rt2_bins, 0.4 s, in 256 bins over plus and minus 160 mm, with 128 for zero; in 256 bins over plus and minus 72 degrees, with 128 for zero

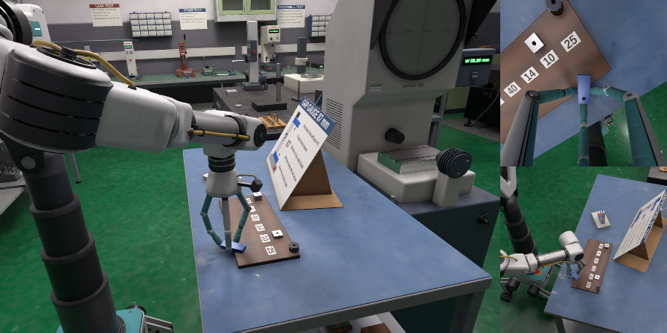R 463 -218 21, 1 0 -100, -89 -46 -1, 30, tips 0 -22 200, 18 11 200, -19 11 199. Base. Camera 422 -883 498, 14 91 -38, 99 -17 -3

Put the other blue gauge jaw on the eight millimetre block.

0 128 128 128 128 128 128 235 128 131 128 124 126 127 131 126 127 128 128 128
